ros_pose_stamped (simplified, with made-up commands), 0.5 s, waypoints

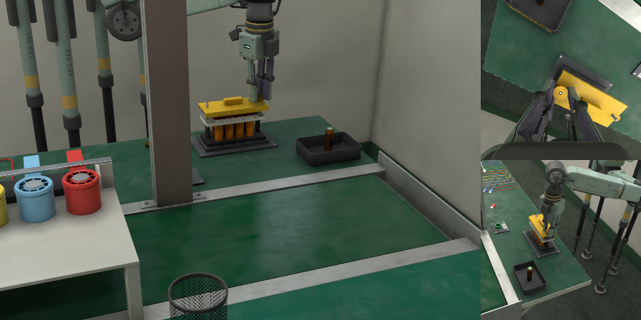R 723 16 124, 0 0 -100, 6 -100 0, 23. Camera 1672 -971 633, -64 63 -45, 70 72 1
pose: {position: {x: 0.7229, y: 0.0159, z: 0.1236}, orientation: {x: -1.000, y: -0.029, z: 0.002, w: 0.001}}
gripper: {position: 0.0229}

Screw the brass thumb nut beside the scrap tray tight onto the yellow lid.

pose: {position: {x: 0.7229, y: 0.0158, z: 0.1236}, orientation: {x: -0.957, y: 0.290, z: -0.001, w: -0.001}}
gripper: {position: 0.0379}
